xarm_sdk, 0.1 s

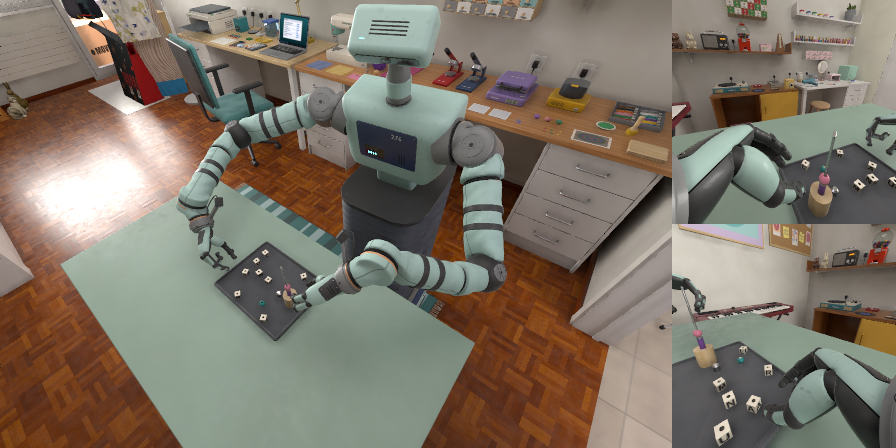R 598 -223 52, -23 66 -71, 95 32 0, 15, tips 13 20 105, 13 59 105, 6 37 62. L 586 46 127, -6 -70 -71, -100 9 0, 30, tips 13 -18 104, 18 -61 105, 4 -60 105. Base. Camera 819 332 718, -55 -42 -73, -57 82 -5
right.set_servo_cartesian([598.1, -222.8, 51.8, 179.9, -44.4, 109.1])
right.set_gripper_position(162)
right.move_thumb(12.7, 19.8, 104.5)
right.move_index(12.5, 58.9, 105.0)
right.move_middle(5.6, 36.8, 61.8)
left.set_servo_cartesian([586.1, 45.6, 126.6, -179.8, -44.8, -95.4])
left.set_gripper_position(312)
left.move_thumb(13.0, -18.4, 103.9)
left.move_index(17.7, -60.6, 104.9)
left.move_middle(3.5, -60.4, 104.9)
base.move(0.0, 0.0, 0.0)

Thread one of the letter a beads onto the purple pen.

right.set_servo_cartesian([597.4, -221.1, 50.1, 179.9, -44.4, 109.0])
right.set_gripper_position(168)
right.move_thumb(12.9, 19.9, 104.5)
right.move_index(12.9, 58.4, 105.0)
right.move_middle(5.5, 37.1, 61.3)
left.set_servo_cartesian([586.1, 45.4, 126.6, -179.8, -44.8, -95.4])
left.set_gripper_position(313)
left.move_thumb(13.1, -18.2, 104.0)
left.move_index(17.7, -60.7, 104.9)
left.move_middle(3.5, -60.5, 104.9)
base.move(0.0, 0.1, 0.0)
